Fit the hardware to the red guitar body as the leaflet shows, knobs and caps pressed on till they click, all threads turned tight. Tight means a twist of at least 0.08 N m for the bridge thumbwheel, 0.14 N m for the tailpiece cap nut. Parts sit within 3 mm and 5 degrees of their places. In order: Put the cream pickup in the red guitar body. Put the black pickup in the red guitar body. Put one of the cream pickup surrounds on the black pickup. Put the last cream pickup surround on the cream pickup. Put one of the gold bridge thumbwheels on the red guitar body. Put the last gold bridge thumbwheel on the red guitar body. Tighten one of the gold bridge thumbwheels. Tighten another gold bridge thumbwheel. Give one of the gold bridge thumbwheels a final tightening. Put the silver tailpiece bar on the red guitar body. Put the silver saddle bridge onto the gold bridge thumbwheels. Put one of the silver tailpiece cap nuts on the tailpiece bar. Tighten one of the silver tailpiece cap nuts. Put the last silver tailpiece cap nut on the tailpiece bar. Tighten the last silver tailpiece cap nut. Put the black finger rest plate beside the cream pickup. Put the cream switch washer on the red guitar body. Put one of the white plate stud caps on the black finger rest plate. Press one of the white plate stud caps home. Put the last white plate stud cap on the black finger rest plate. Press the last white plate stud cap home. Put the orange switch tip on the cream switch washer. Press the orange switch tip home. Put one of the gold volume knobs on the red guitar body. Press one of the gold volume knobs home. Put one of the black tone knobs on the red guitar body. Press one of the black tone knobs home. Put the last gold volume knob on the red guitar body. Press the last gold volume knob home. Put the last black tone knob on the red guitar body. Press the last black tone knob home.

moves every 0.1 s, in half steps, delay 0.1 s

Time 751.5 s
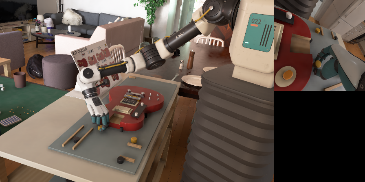C524 R471649471500600500567500426021t515528624i524564626m506564626r490540566l479539560e524572504

Rt499500500i500499500m500499500
Rt500504499i499498499m500498499r500500499l500500499
Rt501509498i499496499m500496498r500500497l501500497
Rt501512496i499495498m500495497
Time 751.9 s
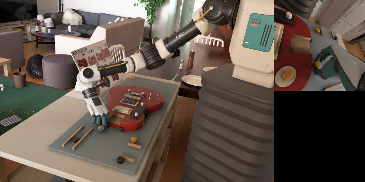C524 R471649472500600500567500426019t515528624i524563626m506562626r490540566l478539559e524572504

R502490500t501511497r500500497l501501497
R502478500t501511497i499493498m499494498r500500497l501500497
R502460502r500500497l500500498
R503440504r500500497l500500498
